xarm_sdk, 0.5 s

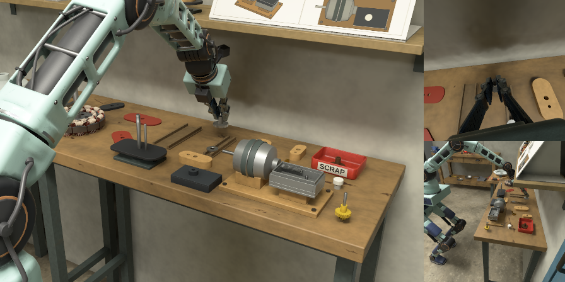R 811 120 73, 64 11 -76, 18 -98 1, 12. Base. Camera -235 -473 511, 79 47 -40, 52 -86 2
arm.set_servo_cartesian([811.3, 119.9, 72.9, 179.5, -40.3, 10.7])
arm.set_gripper_position(73)
base.move(0.0, 0.0, 0.0)

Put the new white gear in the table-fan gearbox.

arm.set_servo_cartesian([746.1, 24.0, 124.5, 180.1, -39.9, 7.5])
arm.set_gripper_position(1)
base.move(0.1, 0.0, 0.0)
